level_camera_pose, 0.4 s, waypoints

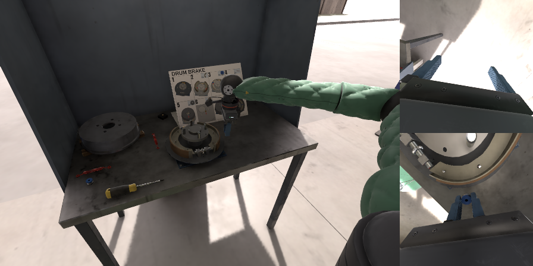R 120 489 686, 0 100 0, -5 0 100, 22. L -701 306 78, 0 100 0, -88 0 -48, 110. Base. Head -29 36. Camera 1404, 0 59 81, 100 0 0
R530622422500600500495500600022 L325577270500600500412500452110 B500500500 E500500

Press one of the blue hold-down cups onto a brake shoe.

R517619430500600500464500593000 L325577269500600500412500452110 E501500
